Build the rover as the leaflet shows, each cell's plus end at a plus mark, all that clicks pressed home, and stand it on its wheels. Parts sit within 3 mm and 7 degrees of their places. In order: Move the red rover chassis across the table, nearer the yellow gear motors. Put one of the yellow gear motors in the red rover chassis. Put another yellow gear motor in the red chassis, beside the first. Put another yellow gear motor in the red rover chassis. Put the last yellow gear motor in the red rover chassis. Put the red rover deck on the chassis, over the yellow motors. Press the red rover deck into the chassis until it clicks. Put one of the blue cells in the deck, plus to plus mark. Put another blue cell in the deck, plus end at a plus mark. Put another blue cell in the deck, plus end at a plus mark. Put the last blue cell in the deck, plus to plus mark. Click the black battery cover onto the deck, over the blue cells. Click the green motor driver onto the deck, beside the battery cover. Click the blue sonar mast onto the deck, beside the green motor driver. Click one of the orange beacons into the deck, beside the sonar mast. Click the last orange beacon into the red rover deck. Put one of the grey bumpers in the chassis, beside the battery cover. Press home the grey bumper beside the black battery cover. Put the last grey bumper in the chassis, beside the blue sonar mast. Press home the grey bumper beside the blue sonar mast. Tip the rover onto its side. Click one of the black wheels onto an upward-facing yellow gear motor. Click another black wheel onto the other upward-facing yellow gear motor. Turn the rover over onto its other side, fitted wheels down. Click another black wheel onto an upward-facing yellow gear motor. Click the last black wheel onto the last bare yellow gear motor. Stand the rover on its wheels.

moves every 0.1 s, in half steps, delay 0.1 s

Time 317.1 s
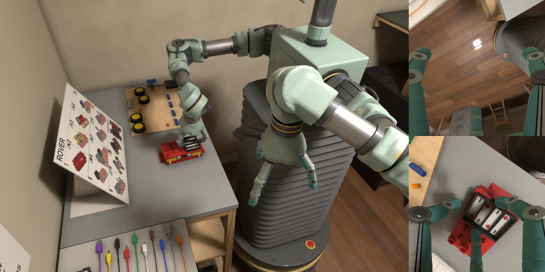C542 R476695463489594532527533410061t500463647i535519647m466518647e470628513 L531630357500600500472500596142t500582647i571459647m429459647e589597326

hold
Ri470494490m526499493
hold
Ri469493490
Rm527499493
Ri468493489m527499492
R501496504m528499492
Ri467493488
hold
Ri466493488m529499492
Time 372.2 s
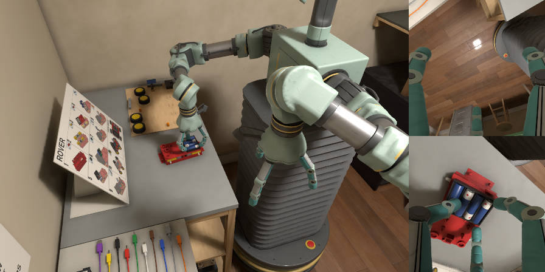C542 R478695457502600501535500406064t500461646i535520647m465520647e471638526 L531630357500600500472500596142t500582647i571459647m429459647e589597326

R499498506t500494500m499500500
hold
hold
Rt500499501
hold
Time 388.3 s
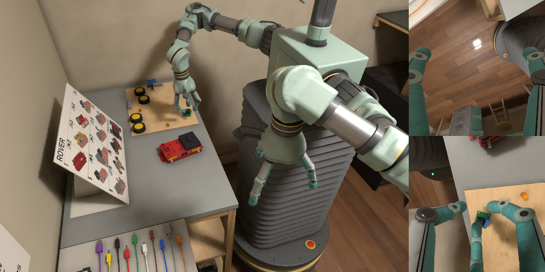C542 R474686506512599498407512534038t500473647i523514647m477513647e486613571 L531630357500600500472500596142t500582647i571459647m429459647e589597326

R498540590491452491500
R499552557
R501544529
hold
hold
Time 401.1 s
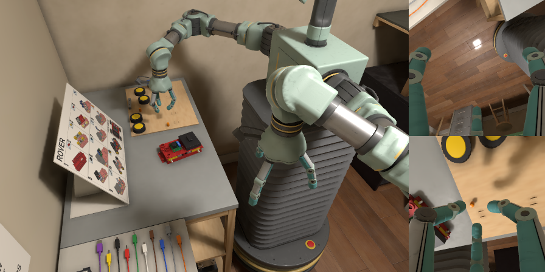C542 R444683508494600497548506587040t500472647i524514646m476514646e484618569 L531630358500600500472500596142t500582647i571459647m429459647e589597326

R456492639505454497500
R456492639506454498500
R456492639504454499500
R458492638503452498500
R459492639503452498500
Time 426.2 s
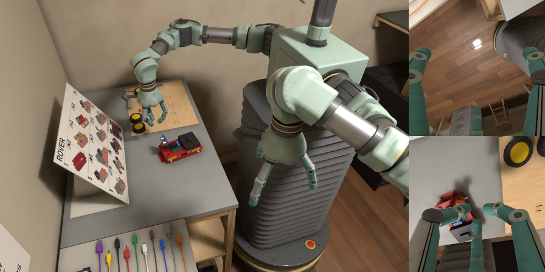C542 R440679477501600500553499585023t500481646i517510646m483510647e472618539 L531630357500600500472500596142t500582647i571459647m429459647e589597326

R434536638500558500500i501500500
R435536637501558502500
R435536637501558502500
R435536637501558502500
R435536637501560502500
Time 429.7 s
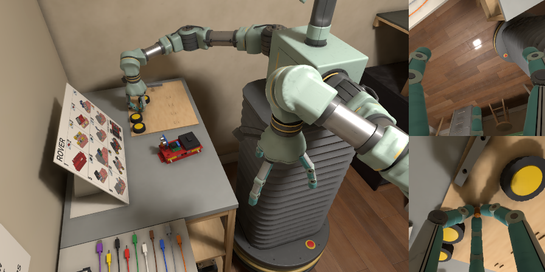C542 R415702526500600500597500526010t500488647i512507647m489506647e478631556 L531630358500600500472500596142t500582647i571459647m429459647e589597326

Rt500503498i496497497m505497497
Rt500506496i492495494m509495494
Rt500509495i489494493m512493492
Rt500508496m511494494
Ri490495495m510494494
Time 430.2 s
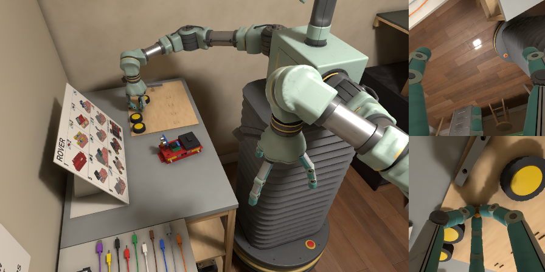C542 R415702526500600500597500526007t500489646i511506646m491505646e478631556 L531630358500600500472500596142t500582647i571459647m429459647e589597326

hold
hold
R503478500t500511494i485492491m515491491
R503458498500498500500t500513493i482490489m517490489
R508434487500492500500m517490488
R518424470500484500500
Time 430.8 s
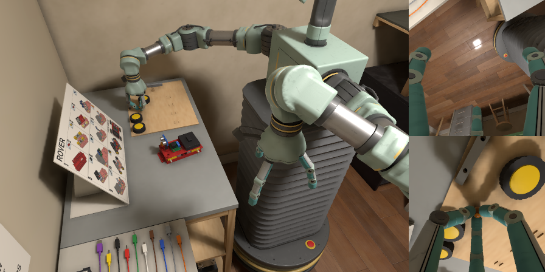C542 R415699526500600500597500526006t500489646i511506646m491505646e478629557 L531630358500600500472500596142t500582647i571459647m429459647e589597326

R535428438500468500500t500514493
R552442407500452500500
R563454382500438500500
R568458371500434500500
R570460367500430500500
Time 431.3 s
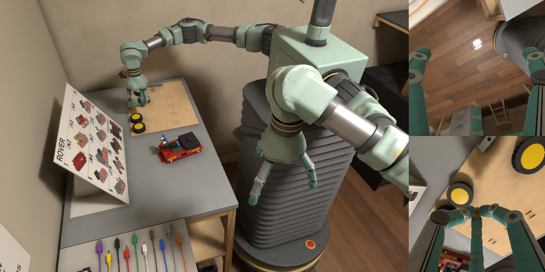C542 R421688513500600500588500547006t500489646i511506646m491505646e477623556 L531630358500600500472500596142t500582647i571459647m429459647e589597326

R570460367499430498500
R571460369499430498500e476480431
R571460369499432498500e477484426
R571460369500432500500
R571460369500432500500
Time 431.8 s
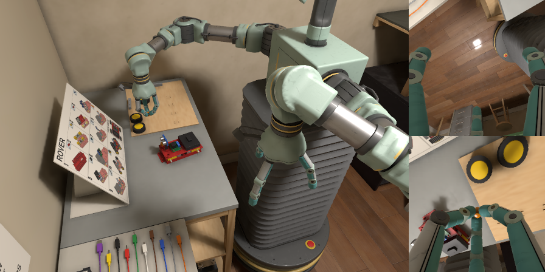C542 R434680487500600500557500582006t500489646i511506646m491505646e473618546 L531630357500600500472500596142t500582647i571459647m429459647e589597326

R571460369500430500500
R569460370500430500500
R570460367500430500500
R568468371499432498500
R561496386499440498500
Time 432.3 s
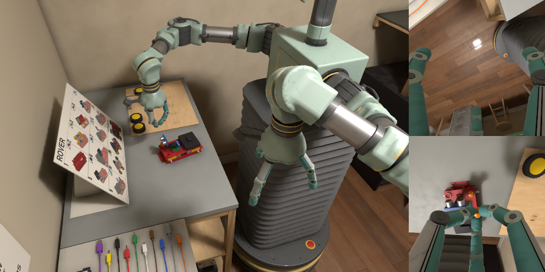C542 R449672458500600501508499600006t500489646i511506646m491505646e470611523 L531630357500600500472500596142t500582647i571459647m429459647e589597326

R550534408499450498500
R533570442498468501500
R519594472
R509600491
R504592499
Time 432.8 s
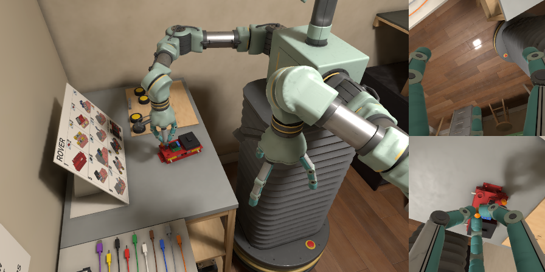C542 R456682443500600500482500598006t500489646i511506646m491505646e469618512 L531630357500600500472500596142t500582647i571459647m429459647e589597326

R503564500
R501534502
R501512502
hold
hold
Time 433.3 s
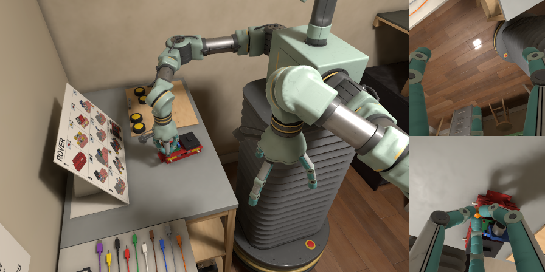C542 R456692442500600500481500598006t500489646i511506646m491505646e469624511 L531630357500600500472500596142t500582647i571459647m429459647e589597326

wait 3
R502496503
R501496504
hold
Rt500514492i482491489m516490489
hold
hold
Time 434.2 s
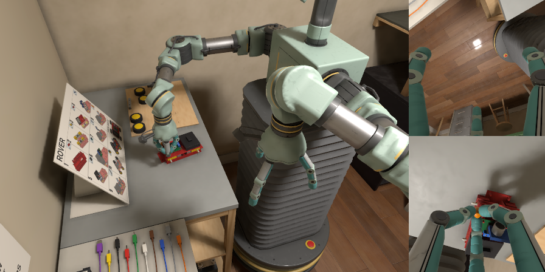C542 R456692443500600500481500598006t500490646i511506646m491505646e469624512 L531630357500600500472500596142t500582647i571459647m429459647e589597326

R499504513
R496512522
R496512522
R497508517
R500508507
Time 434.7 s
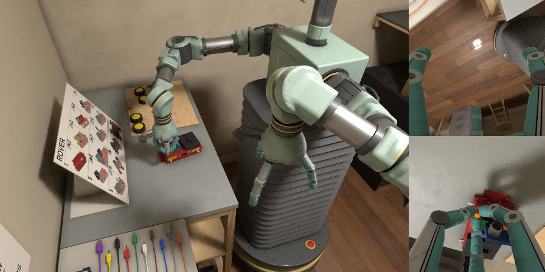C542 R456694445500600500481500598006t500490646i511506646m491505646e469625514 L531630357500600500472500596142t500582647i571459647m429459647e589597326

R502512503
R501512502
hold
hold
hold
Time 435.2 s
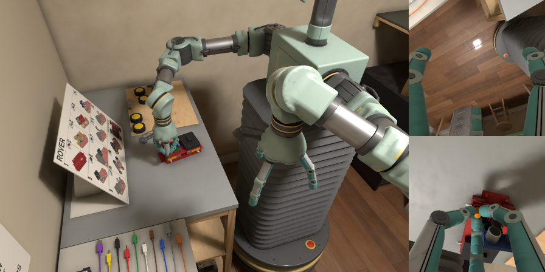C542 R455696445500600500481500598006t500490646i511506646m491505646e469626514 L531630357500600500472500596142t500582647i571459647m429459647e589597326

hold
R501506502t501521486i474485480m525485480
R501514502t501527480i467481471m532481471
R501520502t501528480i466481470m533481470
R502524503t501527481
R501526504t501526481i467480470
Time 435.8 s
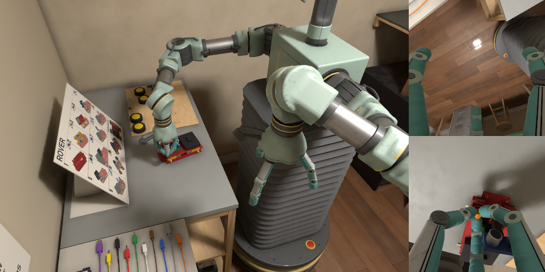C542 R455697445499600500481500598005t500491645i510507645m491505645e469627514 L532630357500600500472500596142t500582647i571459647m429459647e589597326

Rm534481469
hold
hold
R501514504
R501504504
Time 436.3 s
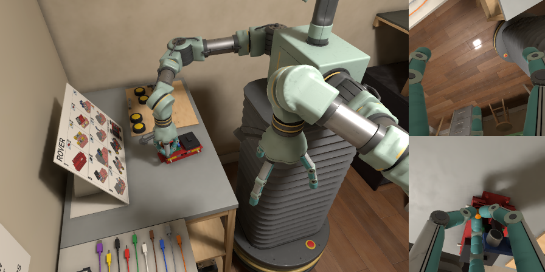C542 R455697445499600499481500598005t500491644i510507645m491505645e470627514 L532630357500600500472500596142t500582647i571459647m429459647e588597326

R501494504
R502486503
R502486503
hold
hold
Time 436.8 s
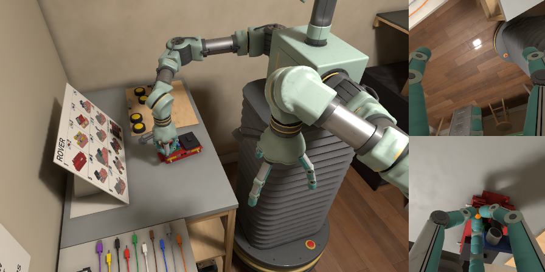C542 R455696445500600500481500598005t500491645i510506645m491505645e469626514 L531631357500600500472500596142t500582647i571459647m429459647e589597326

hold
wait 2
R501490502
R501484502
hold
R502488503
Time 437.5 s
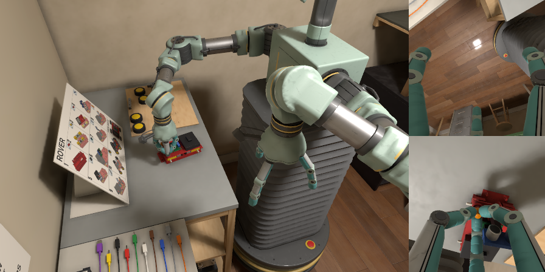C542 R455694445500600500481500598005t500491645i510506645m491505645e469624514 L531630357500600500472500596142t500582647i571459647m429459647e589597326

hold
hold
hold
hold
R501502502502500499500
R500506500
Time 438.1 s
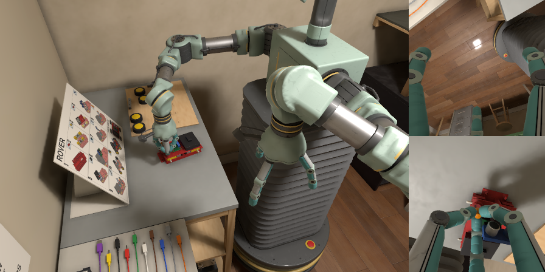C542 R456694445500600500481500598005t500491645i510506645m491505645e469624514 L531630357500600500472500596142t500582647i571459647m429459647e589597326

hold
R501504502
R501508504501500502500
R501512504
R502512503
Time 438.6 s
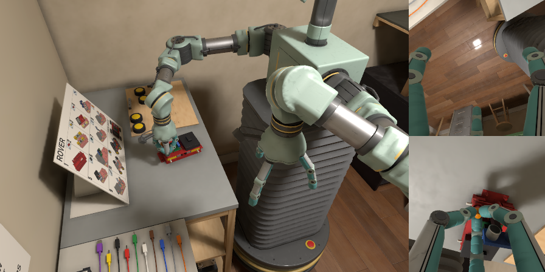C542 R455696445500600501481499598005t500491645i510506645m491505645e469625513 L531630357500600500472500596142t500582647i571459647m429459647e589597326

hold
hold
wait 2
R501504502
R501510502
R501516502
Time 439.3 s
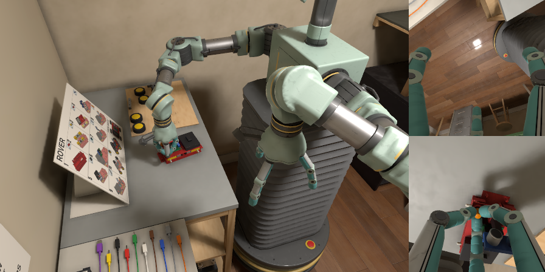C542 R455697445500600501481499598005t500491644i510506645m491505645e469626513 L531630357500600500472500596142t500582647i571459647m429459647e589597326

R501520502
R501526502
R501532504
hold
R501532504
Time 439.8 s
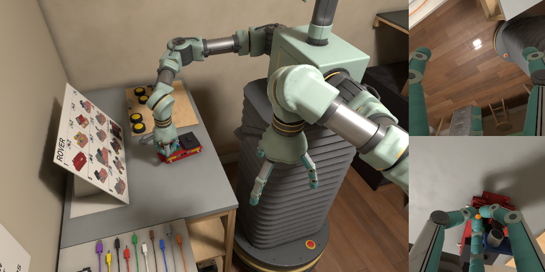C542 R455697445499600501481499598005t500491644i510507645m491505645e470626513 L532630358500600500472500596142t500582647i571459647m429459647e589597326

hold
hold
R501520504
R502510503
R502498503
R502488503
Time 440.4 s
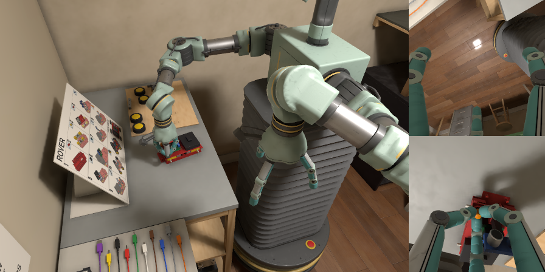C542 R455697445499600501481499598005t500491644i510507645m491505645e470626512 L532630357500600500472500596142t500582647i571459647m429459647e588597326

R502488503
R502488503
hold
hold
hold
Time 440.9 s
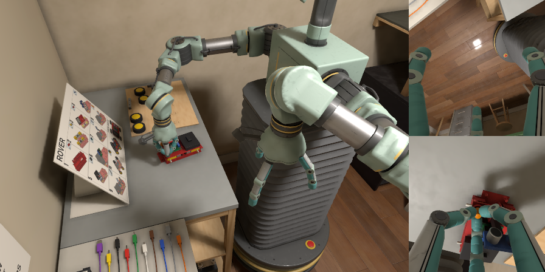C542 R455696445500600501481499598005t500491644i510506645m491505645e469625513 L531630357500600500472500596142t500582647i571459647m429459647e589597326

hold
R501490502
R501484502
R501482502
hold
hold
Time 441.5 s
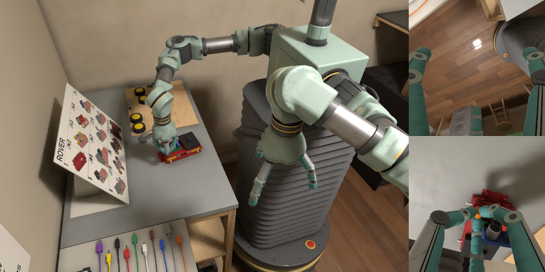C542 R455694445500600501481499598005t500491644i510506645m491505645e469624513 L531630357500600500472500596142t500582647i571459647m429459647e589597326

hold
hold
R502502503
R502506503
hold
R502504503499500498500
